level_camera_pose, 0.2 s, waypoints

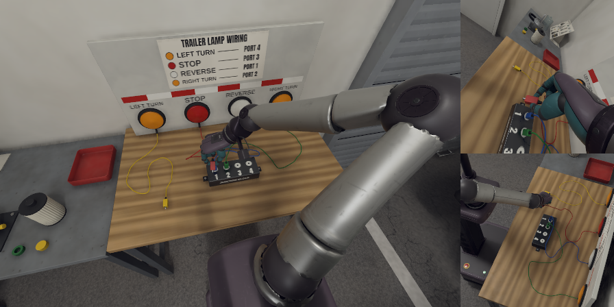R -62 578 414, -6 100 4, -100 -6 -3, 4, tips 15 33 124, 15 60 125, 7 45 63, -10 42 56, -22 42 51. Base. Camera 759, 0 79 62, 100 0 0
R484645353494600504400494497004t500500500i500500500m500500500r500500500l500500500 B500500500

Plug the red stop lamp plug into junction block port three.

R491643359493597523400495494000t503524490i505476490
